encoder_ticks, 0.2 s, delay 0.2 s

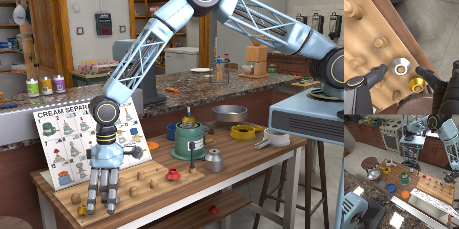R joints -41 58 16 86 -18 39 -65, 523 602 40, -2 2 -100, -64 77 3, 73, tips 0 -49 176, 30 125 157, 0 47 178, -30 122 159. Torso joints 564. Base. Camera -263 1158 573, 65 -71 -28, -74 -67 -3
1576,2704,2227,3021,1838,2490,1307,73,0,-49,176,30,125,157,0,47,178,-30,122,159,564,0,0,2048

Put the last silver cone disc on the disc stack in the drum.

1574,2718,2224,3018,1834,2478,1310,74,0,-50,176,30,125,157,0,47,178,-30,126,156,564,0,0,2048
